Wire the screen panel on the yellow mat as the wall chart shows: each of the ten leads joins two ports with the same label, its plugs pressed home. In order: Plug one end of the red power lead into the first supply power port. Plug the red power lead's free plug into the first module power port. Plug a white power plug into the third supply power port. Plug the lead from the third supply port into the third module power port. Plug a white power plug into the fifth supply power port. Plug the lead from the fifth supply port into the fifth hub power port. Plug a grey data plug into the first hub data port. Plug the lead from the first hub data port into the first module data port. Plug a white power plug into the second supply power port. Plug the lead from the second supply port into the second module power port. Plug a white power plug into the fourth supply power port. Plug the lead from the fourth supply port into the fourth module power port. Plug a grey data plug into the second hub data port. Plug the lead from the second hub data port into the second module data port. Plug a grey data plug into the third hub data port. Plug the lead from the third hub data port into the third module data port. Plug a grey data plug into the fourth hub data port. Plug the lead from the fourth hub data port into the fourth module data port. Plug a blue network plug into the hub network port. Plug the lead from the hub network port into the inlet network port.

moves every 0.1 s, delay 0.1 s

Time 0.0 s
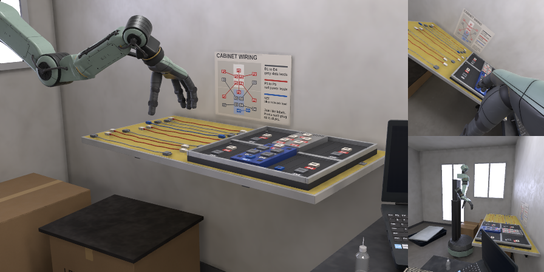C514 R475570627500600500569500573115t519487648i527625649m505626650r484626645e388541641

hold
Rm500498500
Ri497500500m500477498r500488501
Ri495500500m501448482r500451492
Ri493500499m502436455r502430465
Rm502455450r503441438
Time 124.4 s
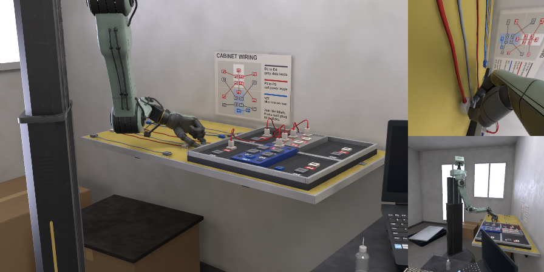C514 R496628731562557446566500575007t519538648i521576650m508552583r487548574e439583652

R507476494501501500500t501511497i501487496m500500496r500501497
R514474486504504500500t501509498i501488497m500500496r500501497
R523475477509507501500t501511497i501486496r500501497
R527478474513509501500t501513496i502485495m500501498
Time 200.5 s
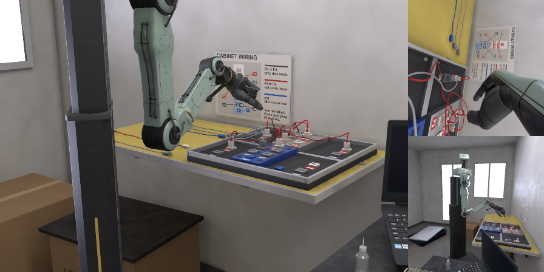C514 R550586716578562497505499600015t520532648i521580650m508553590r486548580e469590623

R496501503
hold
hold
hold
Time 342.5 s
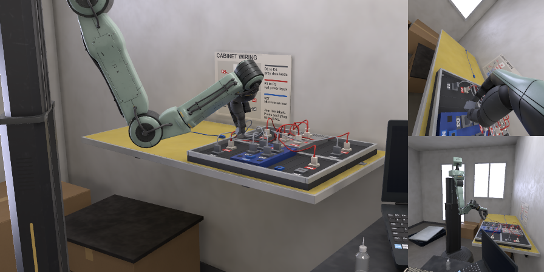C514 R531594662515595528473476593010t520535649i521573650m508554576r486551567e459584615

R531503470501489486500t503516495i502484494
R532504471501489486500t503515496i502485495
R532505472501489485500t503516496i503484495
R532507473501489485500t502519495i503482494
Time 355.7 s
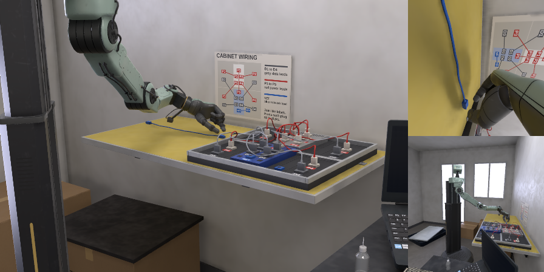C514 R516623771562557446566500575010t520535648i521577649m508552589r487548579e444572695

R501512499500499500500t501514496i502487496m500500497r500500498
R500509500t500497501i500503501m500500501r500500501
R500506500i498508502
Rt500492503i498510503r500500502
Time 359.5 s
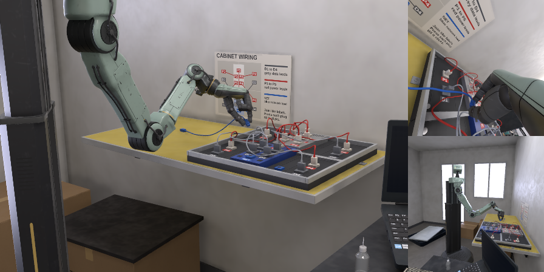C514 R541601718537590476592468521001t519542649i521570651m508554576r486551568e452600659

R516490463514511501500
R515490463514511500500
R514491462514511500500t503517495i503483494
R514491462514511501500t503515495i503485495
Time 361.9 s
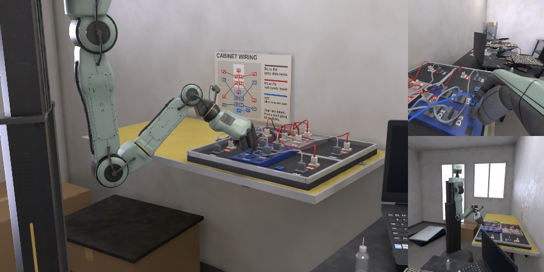C514 R538610654537582543575500434001t521542648i521571651m508554576r486551568e429615616

hold
hold
R499503500500503499500
R498506501500505498500
R499505501
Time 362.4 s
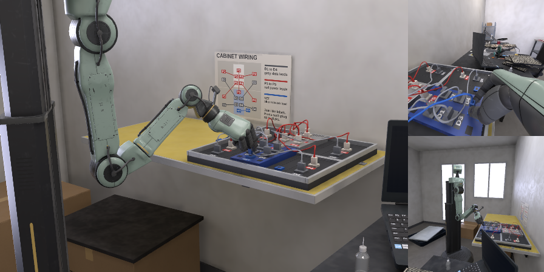C514 R538610654538582542574500433001t521542648i521571651m508554576r486551568e428615616

R500503501
R500502500500501500500
R500503499
R500503500
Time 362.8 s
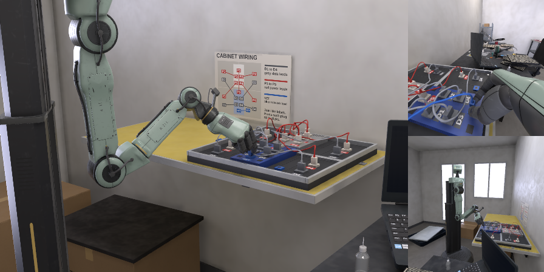C514 R538612654541582541572499430001t521542648i521571651m508554576r486551568e427615615

R500503501
Rt500510498i502489497
R500502500t500511497i502487496
Rt500513496i502485495
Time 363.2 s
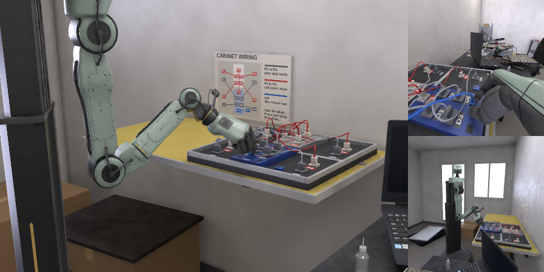C514 R538613654541582541572499430001t521542649i521571651m508554576r486551568e426615615

Rt501515495i503483494
Rt501517495i503482494
Rt501518494i503480493
Ri503480493
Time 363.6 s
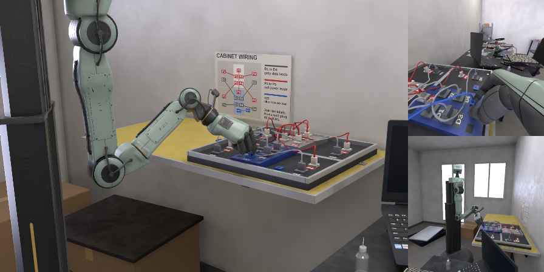C514 R538613654541582541572499430001t521542648i522571651m508554576r486551568e426615615

hold
Rt502522492i504476491
Rt504534485i507464483m500500501
Rt504539481i508460479
R500502501499499500500t504540481i508459479
R500502501498499500500
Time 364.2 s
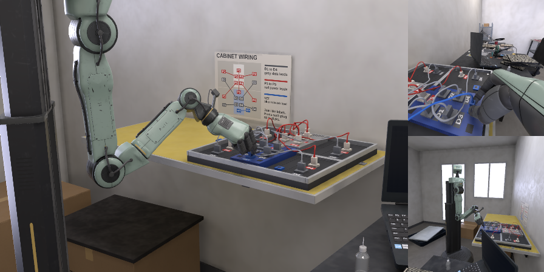C514 R538613654541582541572499430000t520543648i521570651m508554576r486551568e426615615

R501504501498500501500t505539481i508459478m500500499
R501507502
R501509501
R501511501
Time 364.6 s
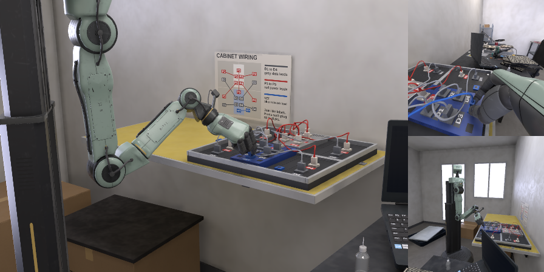C514 R538613654541582539572497431000t520544648i522570651m508554576r486551568e427615615

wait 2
R501507501
hold
R501505501
R501503500
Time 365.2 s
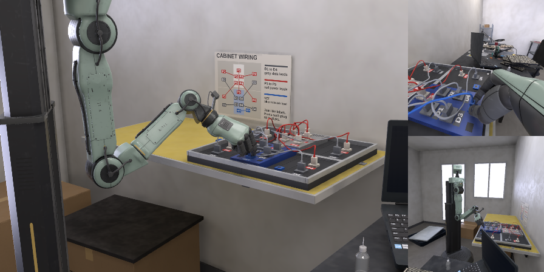C514 R538614654541582539572497431000t521544648i522570651m508554576r486551568e426615615

R500502500
R500501500
hold
hold
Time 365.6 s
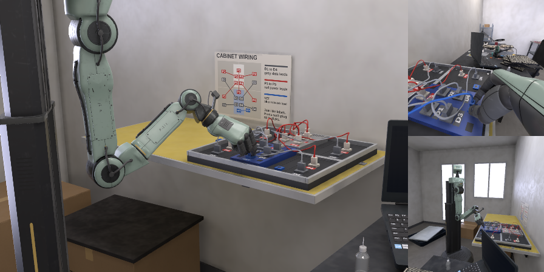C514 R538614654540583539572497431000t520544648i522570651m509554576r486551568e426615615

hold
R500501500t502521493i504478492
R500500500t501500500i500499500
Rt500499500i499500500
R500500500i499500500
R499499500t500500499i500500499
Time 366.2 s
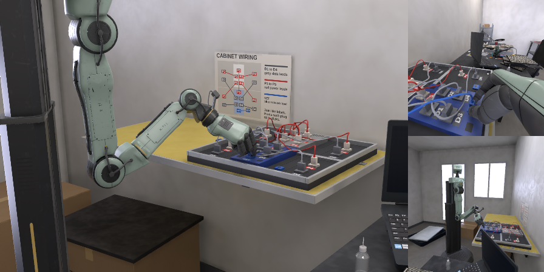C514 R538614654540583539572497431002t521542649i522572651m509554576r486551568e426615615

Ri500501499
R500499499t500496500i499504499m500500501r500500501
Rt499492500i498506499m500500502r500498505
Ri499505499m500499509r500499506
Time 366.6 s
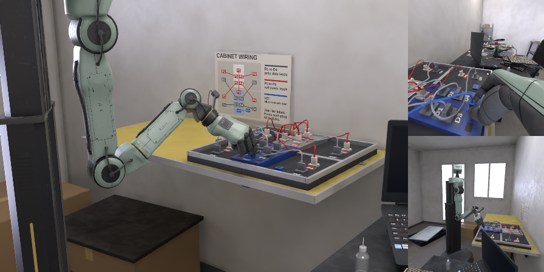C514 R538614654540583539572498431005t521540648i521574651m509554576r486551568e426615615

Rt499497500i499502500m500499506r500499506
R499499500m499499509r500499506
R497494498i500499500m499500506r500499505
R495488495m500500505r500499504
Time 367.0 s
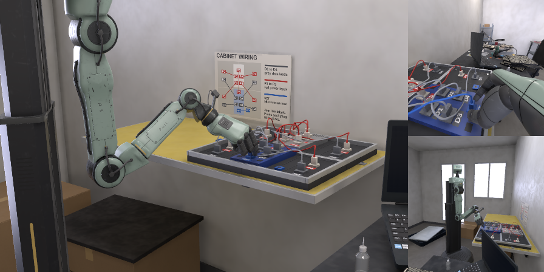C514 R537613654540583539572498431012t519534648i520579650m508552586r487549577e426615615

R493480493m500500503
R492475495500499500500
R493472509499494500500
R495471525497489501500
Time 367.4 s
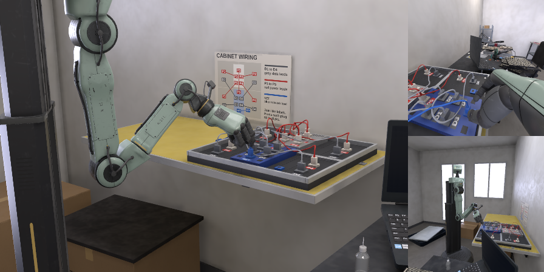C514 R534604652540583540573497432012t519534648i520578650m508552590r487548579e428615616

R496476533496486501500
R497482536496483501500
R497487536497482501500
R497490536497482501500
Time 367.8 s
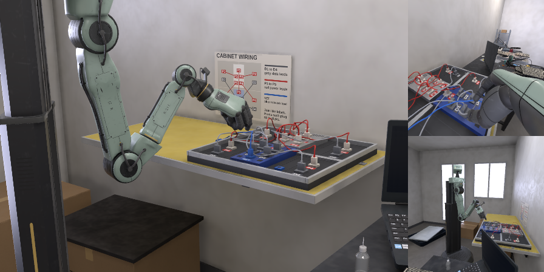C514 R532594667530585543587495450012t519534648i520578650m508552590r487548579e438614622

R497493537497482501500
R497495538497482501500
R496497538497482502500
R496498538496482501500
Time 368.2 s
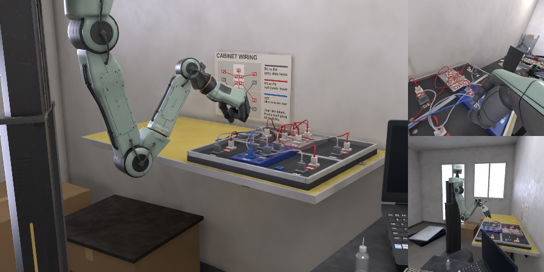C514 R530591683516588544597494476012t519534648i520578650m508552590r487548579e445612629

R497499538497482501500
R497500538497483501500
R497501538497483501500
R497502539497482501500
